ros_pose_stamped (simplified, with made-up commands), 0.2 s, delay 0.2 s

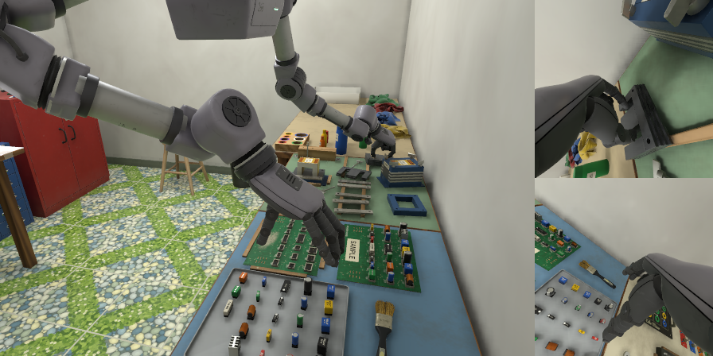R 219 -351 1000, 0 0 -100, 100 0 0, 96, tips 15 -12 123, 26 105 124, 5 106 125, -16 106 122, -40 102 103. L 382 623 820, -13 46 -88, -97 -25 1, 25, tips 15 -19 125, 23 -74 125, 5 -44 75, -11 -40 66, -27 -38 60. Base. Camera 302 -812 1316, -25 88 -40, 96 27 -2
right_pose: {position: {x: 0.2190, y: -0.3506, z: 0.9997}, orientation: {x: 0.709, y: 0.706, z: -0.002, w: 0.001}}
right_gripper: {position: 0.0960}
right_thumb: {thumb_x: 0.0150, thumb_y: -0.0121, thumb_z: 0.1231}
right_index: {index_x: 0.0259, index_y: 0.1054, index_z: 0.1244}
right_middle: {middle_x: 0.0050, middle_y: 0.1063, middle_z: 0.1253}
right_ring: {ring_x: -0.0161, ring_y: 0.1062, ring_z: 0.1217}
right_little: {little_x: -0.0397, little_y: 0.1020, little_z: 0.1032}
left_pose: {position: {x: 0.3818, y: 0.6231, z: 0.8201}, orientation: {x: -0.766, y: 0.594, z: 0.197, w: 0.148}}
left_gripper: {position: 0.0250}
left_thumb: {thumb_x: 0.0151, thumb_y: -0.0186, thumb_z: 0.1245}
left_index: {index_x: 0.0229, index_y: -0.0736, index_z: 0.1253}
left_middle: {middle_x: 0.0050, middle_y: -0.0437, middle_z: 0.0746}
left_ring: {ring_x: -0.0113, ring_y: -0.0401, ring_z: 0.0662}
left_little: {little_x: -0.0271, little_y: -0.0379, little_z: 0.0595}
base: {forward: 0.0000, left: 0.0000, turn_left: 0.000}

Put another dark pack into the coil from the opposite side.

right_pose: {position: {x: 0.2190, y: -0.3503, z: 0.9996}, orientation: {x: 0.709, y: 0.706, z: -0.002, w: 0.001}}
right_thumb: {thumb_x: 0.0150, thumb_y: -0.0120, thumb_z: 0.1231}
left_pose: {position: {x: 0.3810, y: 0.6235, z: 0.8110}, orientation: {x: -0.766, y: 0.594, z: 0.196, w: 0.149}}
left_gripper: {position: 0.0257}
left_thumb: {thumb_x: 0.0150, thumb_y: -0.0184, thumb_z: 0.1245}
left_index: {index_x: 0.0228, index_y: -0.0737, index_z: 0.1253}
left_middle: {middle_x: 0.0050, middle_y: -0.0437, middle_z: 0.0747}
left_ring: {ring_x: -0.0113, ring_y: -0.0408, ring_z: 0.0663}
left_little: {little_x: -0.0269, little_y: -0.0380, little_z: 0.0595}
base: {forward: 0.0000, left: -0.0001, turn_left: 0.000}
